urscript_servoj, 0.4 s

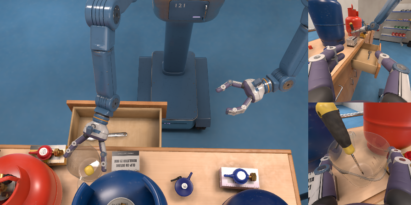R joints 123 13 91 16 42 75, 772 -380 303, 88 -32 -34, -34 -94 0, 126, tips 0 -76 146, 12 74 147, -12 74 147. L joints 136 33 111 74 -64 -68, 551 134 378, 33 -94 -12, -94 -33 -2, 74, tips 0 46 145, 12 -45 147, -12 -45 147. Torso joints 774. Camera 1041 -126 1376, -43 -1 -90, -2 100 0
servoj([2.1405, 0.2332, 1.5820, 0.2711, 0.7251, 1.3004]) # right
rq_move(0) # right
set_thumb([0.000, -0.076, 0.146]) # right
set_index([0.012, 0.074, 0.147]) # right
set_middle([-0.012, 0.074, 0.147]) # right
servoj([2.3767, 0.5706, 1.9365, 1.2999, -1.1241, -1.1793]) # left
rq_move(105) # left
set_thumb([0.000, 0.046, 0.145]) # left
set_index([0.012, -0.045, 0.147]) # left
set_middle([-0.012, -0.045, 0.147]) # left
set_torso([0.774])

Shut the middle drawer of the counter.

servoj([2.2519, 0.2327, 1.8180, 0.2663, 0.8555, 1.3129]) # right
set_thumb([0.000, -0.075, 0.146]) # right
servoj([2.3773, 0.5715, 1.9378, 1.2993, -1.1239, -1.1802]) # left
rq_move(103) # left
set_middle([-0.012, -0.046, 0.147]) # left
